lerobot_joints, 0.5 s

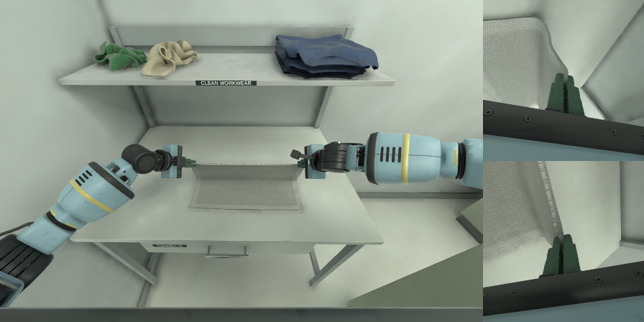R joints 111 42 -121 96 45 -39 -9, 622 -233 943, 66 12 -74, 75 0 66, 3. L joints 59 38 -45 91 57 -52 114, 624 192 945, 59 -45 -66, 75 0 66, 3. Torso joints 486. Base. Head 0 43. Camera 137 0 1414, 73 0 -68, 0 -100 0
{"right_j1.pos": 110.8, "right_j2.pos": 41.9, "right_j3.pos": -121.1, "right_j4.pos": 95.9, "right_j5.pos": 45.3, "right_j6.pos": -38.7, "right_j7.pos": -8.7, "right_grip.pos": 3, "left_j1.pos": 59.1, "left_j2.pos": 38.3, "left_j3.pos": -45.2, "left_j4.pos": 90.6, "left_j5.pos": 57.4, "left_j6.pos": -52.0, "left_j7.pos": 114.1, "left_grip.pos": 3, "t1.pos": 485.8, "forward.pos": 0.0, "left.pos": 0.0, "turn_left.pos": 0.0, "pan.pos": 0.0, "tilt.pos": 43.1}

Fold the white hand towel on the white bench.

{"right_j1.pos": 106.7, "right_j2.pos": 45.1, "right_j3.pos": -120.7, "right_j4.pos": 102.1, "right_j5.pos": 33.5, "right_j6.pos": -41.6, "right_j7.pos": -0.7, "right_grip.pos": 0, "left_j1.pos": 52.9, "left_j2.pos": 40.4, "left_j3.pos": -45.3, "left_j4.pos": 97.4, "left_j5.pos": 49.7, "left_j6.pos": -50.0, "left_j7.pos": 120.2, "left_grip.pos": 0, "t1.pos": 485.2, "forward.pos": 0.0, "left.pos": 0.0, "turn_left.pos": 0.0, "pan.pos": 0.0, "tilt.pos": 43.0}
